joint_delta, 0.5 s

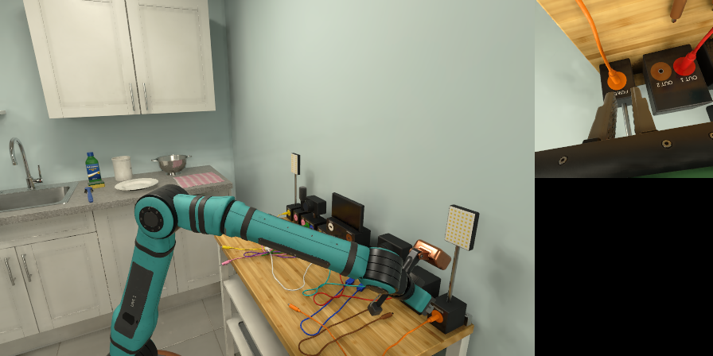R joints 54 16 89 43 44 -64, 663 -648 944, 71 -17 -68, 24 97 0, 19. Camera -49 -911 1482, 60 76 -27, 78 -62 -3

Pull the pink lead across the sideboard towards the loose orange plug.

R424396614418495587500
